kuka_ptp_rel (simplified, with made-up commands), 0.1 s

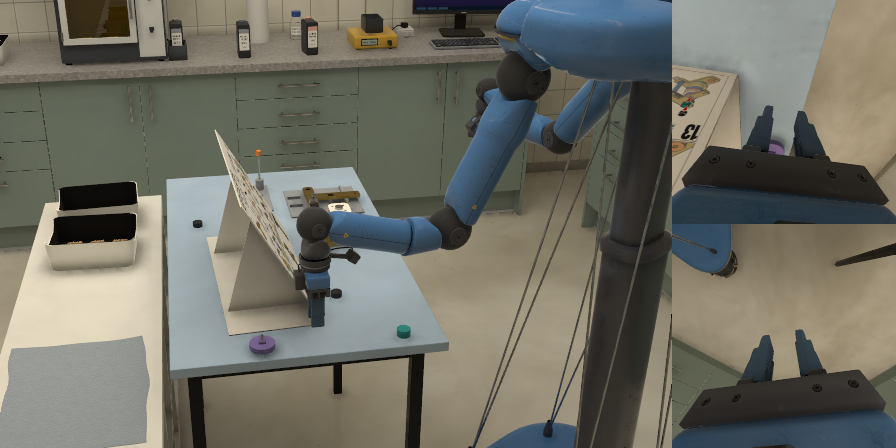R joints 10 30 76 0 -106 60, 600 -308 107, 0 0 -100, 94 34 0, 33. L joints 68 19 88 0 -107 -8, 249 648 73, -1 0 -100, -87 49 1, 31. Torso joints 789. Base. Camera -1028 1677 1065, 69 -59 -42, -65 -76 0

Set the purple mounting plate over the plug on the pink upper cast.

L: PTP_REL {A1 -0.34, A2 3.59, A3 -5.95, A4 0.01, A5 2.37, A6 0.36}
